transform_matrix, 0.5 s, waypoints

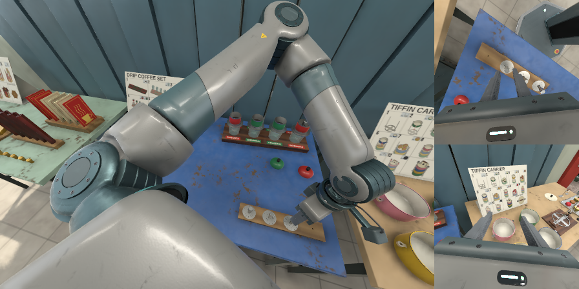R 634 -292 278, 86 -7 -50, -8 -100 0, 79. L 390 -47 91, 0 0 -100, -94 34 0, 34. Base. Head 44 49. Camera 112 52 599, 47 46 -75, 70 -72 0
right matrix: 0.500 -0.080 0.862 0.634 -0.040 -0.997 -0.069 -0.292 0.865 0.000 -0.502 0.278; gripper: 0.079
left matrix: -0.340 -0.941 -0.003 0.390 -0.941 0.340 0.002 -0.047 -0.001 0.004 -1.000 0.091; gripper: 0.034
base: 0.000 0.000 0.000
head: 0.773 0.851

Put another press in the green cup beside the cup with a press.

right matrix: 0.500 -0.081 0.862 0.633 -0.041 -0.997 -0.070 -0.289 0.865 0.000 -0.502 0.278
left matrix: -0.339 -0.941 -0.001 0.391 -0.941 0.339 0.000 -0.046 0.001 0.000 -1.000 0.025
